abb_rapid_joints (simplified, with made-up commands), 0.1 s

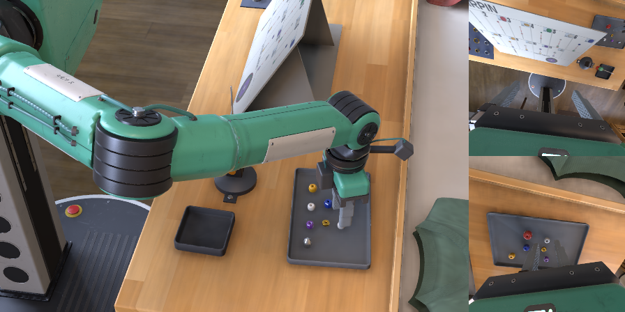R joints 102 39 -118 88 -80 70 25, 657 -254 896, 1 0 -100, 33 -94 0, 31. L joints 120 31 -81 112 -57 102 -94, 420 80 1219, 0 0 -100, 0 -100 0, 110. Torso joints 606. Camera 652 -1160 1901, -14 70 -70, 99 16 -3
T_ROB_R: MoveAbsJ [102.3,38.6,-117.9,87.6,-79.5,70.3,25.3], v10, fine, tool0;
T_ROB_R: g_MoveTo 31.0;
T_ROB_L: MoveAbsJ [119.7,31.0,-81.0,111.9,-56.9,101.6,-93.6], v10, fine, tool0;
T_ROB_L: g_MoveTo 110.0;
Set_torso [606.1];

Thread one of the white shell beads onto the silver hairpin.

T_ROB_R: MoveAbsJ [101.9,38.6,-117.9,87.5,-79.8,69.9,25.4], v20, fine, tool0;
